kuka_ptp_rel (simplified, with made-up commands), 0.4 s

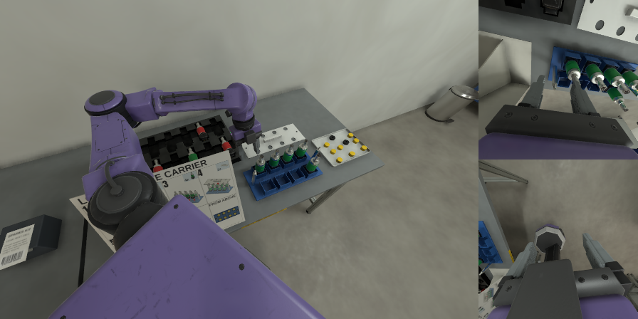R joints 131 75 69 98 -26 -136 93, 459 -419 332, 0 0 -100, -33 -95 0, 94. L joints 85 74 94 122 -50 -99 -41, 416 241 171, -4 -23 -97, 88 -46 7, 51. Torso joints 824. Base. Head 38 56. Camera 106 44 668, 44 34 -83, 61 -79 0

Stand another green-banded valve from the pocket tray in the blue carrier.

R: PTP_REL {A1 0.04, A2 -0.06, A3 0.00, A4 0.06, A5 0.06, A6 -0.03, A7 0.13}
L: PTP_REL {A1 -4.34, A2 11.30, A3 -5.64, A4 -13.48, A5 19.55, A6 -6.68, A7 -25.05}
